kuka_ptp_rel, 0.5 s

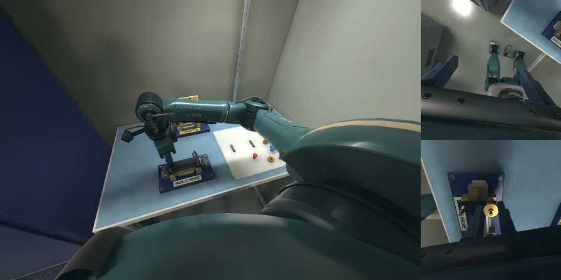R joints 67 29 -70 104 -107 103 164, 431 -94 75, 0 0 -100, 100 -7 0, 24. L joints 148 56 -109 121 -48 99 -116, 300 217 337, 0 0 -100, 0 -100 0, 110. Torso joints 453. Base. Head -34 46. Camera 96 -46 478, 58 -40 -71, -57 -82 0

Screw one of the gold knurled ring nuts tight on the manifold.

R: PTP_REL {A1 4.24, A2 1.07, A3 -4.99, A4 0.27, A5 2.99, A6 -3.48, A7 -61.96}
R: GRIP(38.8)
